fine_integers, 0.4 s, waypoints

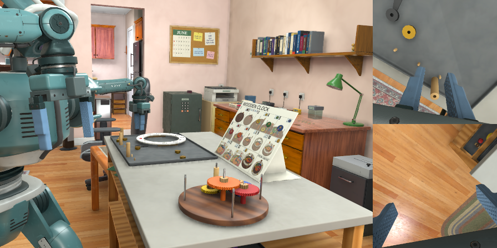R 364 -199 283, 12 0 -99, 0 100 0, 110. L 51 643 134, 0 0 -100, 89 -45 0, 29. Base. Camera 794 -694 424, -35 92 -17, 93 36 3
36364,-19935,28331,-20,30173,54,11000,5057,64291,13441,-26699,-16475,-28,2878,0,0,0

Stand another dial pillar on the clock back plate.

36343,-19926,28276,-16,30175,47,11000,-7388,72066,12633,-26756,-16358,-33,2878,-1,4,-1
